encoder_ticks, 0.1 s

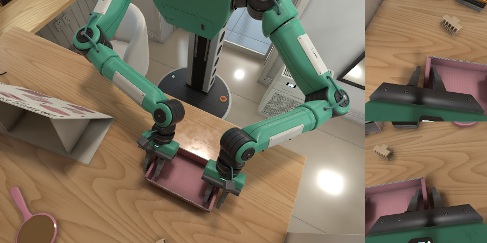R joints 77 -6 -85 71 -142 81 76, 700 176 36, 64 3 -77, 5 -100 0, 30. L joints 50 57 -48 103 -135 73 40, 690 389 34, 61 7 -79, 4 -100 -5, 30. Torso joints 559. Base. Camera 806 335 707, -41 -21 -89, -48 88 2
2929,1978,1077,2855,431,2966,2917,30,2617,2695,1497,3224,510,2875,2503,30,559,0,0,2048

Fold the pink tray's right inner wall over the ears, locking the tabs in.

2934,1981,1080,2866,431,2973,2919,32,2619,2700,1502,3233,515,2880,2505,30,559,0,0,2048
